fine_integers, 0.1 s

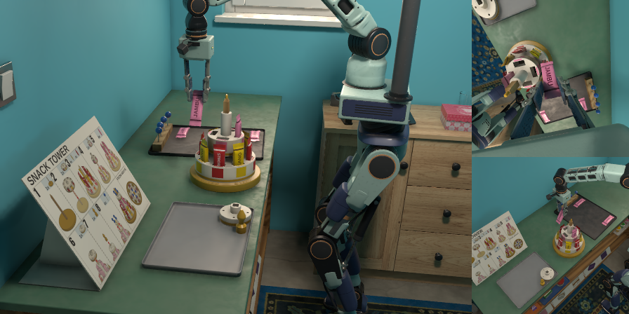R 526 323 1032, 1 -9 -100, 100 7 1, 35. Base. Camera 4 1904 1518, 22 -90 -39, -97 -25 2
52572,32252,103154,20954,22483,-830,3503,0,0,0

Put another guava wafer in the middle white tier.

49119,36146,104592,20012,21131,-3073,3128,-1,2,0
